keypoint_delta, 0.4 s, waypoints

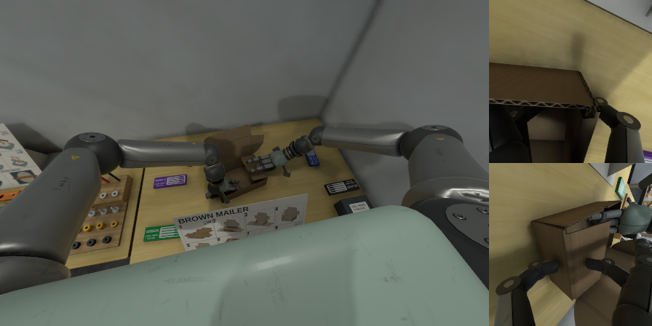R 74 688 388, -75 64 -16, -59 -76 -27, 36, tips 0 -26 128, 23 96 134, 0 28 130, -23 99 132. L -117 753 289, -3 100 -1, -90 -3 -43, 19, tips 0 19 129, 23 -103 129, 0 -18 131, -23 -102 130. Base. Head -12 58. Camera 1537, 0 85 53, 100 0 0

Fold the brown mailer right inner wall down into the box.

R520526510455449480483446492t500502500i500500500m500496499r500500500 L501507501483499491505502501t500499500i500500501m500489507r500498496 B500500500
